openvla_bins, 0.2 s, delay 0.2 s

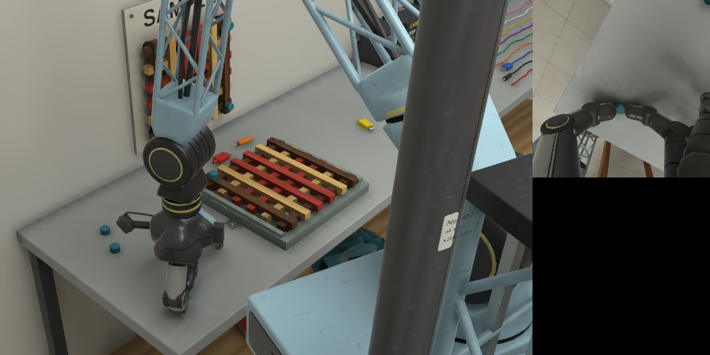R -134 192 1187, -3 83 55, 14 -55 83, 12, tips 0 -20 159, 30 124 157, 0 16 161, -30 125 157. Camera 1676, 2 -83 -56

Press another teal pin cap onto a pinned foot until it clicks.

128 128 128 128 128 128 0 128 129 128 128 125 130 128 128 128 128 125 130
